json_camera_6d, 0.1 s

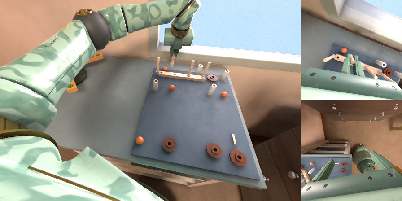R 455 117 131, 0 62 79, 5 79 -61, 110. L 111 -226 570, 1 31 95, 100 3 -2, 10. Base. Head 30 52. Camera 433, 0 -62 -79
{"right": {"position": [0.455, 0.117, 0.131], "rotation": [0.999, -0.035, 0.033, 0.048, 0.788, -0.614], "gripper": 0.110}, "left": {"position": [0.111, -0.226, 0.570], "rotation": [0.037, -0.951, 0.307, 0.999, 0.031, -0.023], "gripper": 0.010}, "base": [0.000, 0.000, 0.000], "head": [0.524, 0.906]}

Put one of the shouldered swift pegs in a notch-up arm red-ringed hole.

{"right": {"position": [0.455, 0.116, 0.131], "rotation": [0.999, -0.036, 0.032, 0.048, 0.787, -0.615], "gripper": 0.110}, "left": {"position": [0.063, -0.247, 0.575], "rotation": [0.037, -0.948, 0.316, 0.999, 0.031, -0.023], "gripper": 0.000}, "base": [0.000, 0.000, 0.000], "head": [0.524, 0.907]}
